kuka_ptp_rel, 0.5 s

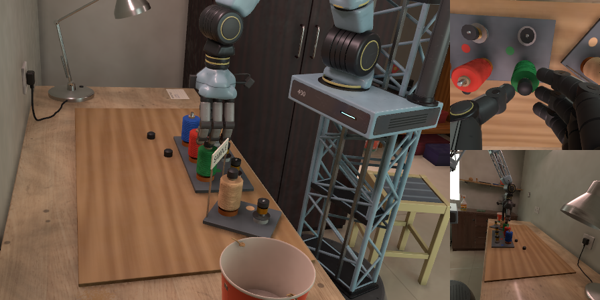R joints -10 21 -6 127 4 32 -72, 561 43 153, 0 0 -100, 29 96 0, 30, tips 0 -28 176, 30 25 178, 0 25 178, -30 25 178. Torso joints 526. Camera 1171 1009 623, -52 -75 -41, -85 52 11

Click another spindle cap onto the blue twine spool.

PTP_REL {A1 4.95, A2 -1.80, A3 -2.69, A4 -1.70, A5 0.75, A6 3.41, A7 -1.70}
GRIP(33.1)
SET_thumb({thumb_x 0.0, thumb_y -1.1, thumb_z 0.0})
SET_index({index_x 0.0, index_y 1.6, index_z 0.0})
SET_middle({middle_x 0.0, middle_y 1.6, middle_z 0.3})
SET_ring({ring_x 0.0, ring_y 1.7, ring_z 0.1})
